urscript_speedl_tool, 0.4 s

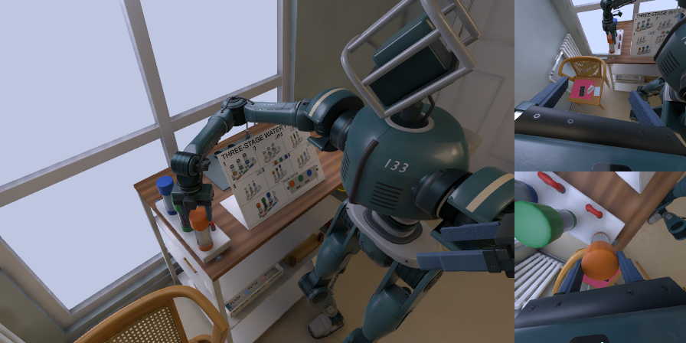R -212 702 633, 0 100 1, 100 0 -8, 58. L 243 367 262, -70 60 39, 67 38 63, 110. Base. Camera 882, -3 64 77, 100 4 0

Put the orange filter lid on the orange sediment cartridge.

speedl(in_tool([0.000, 0.000, 0.000, -0.01, 0.01, 0.01]), a=5) # right
rq_move(95) # right
speedl(in_tool([0.000, 0.000, 0.000, 0.00, 0.00, 0.00]), a=5) # left
rq_move(0) # left
set_base([0.000, 0.000, 0.000])
